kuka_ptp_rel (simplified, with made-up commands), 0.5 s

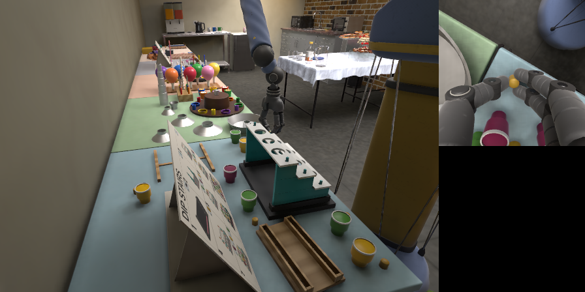R joints 65 84 -123 128 -41 -34 31, 286 -484 33, 0 0 -100, 3 100 0, 5, tips 0 -15 176, 15 12 178, -15 12 178. Torso joints 881. Base. Camera 1178 184 543, -57 -67 -47, -75 66 -3

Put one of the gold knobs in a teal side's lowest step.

PTP_REL {A1 5.84, A2 4.41, A3 7.98, A4 1.97, A5 -13.49, A6 7.02, A7 5.17}
GRIP(0.0)
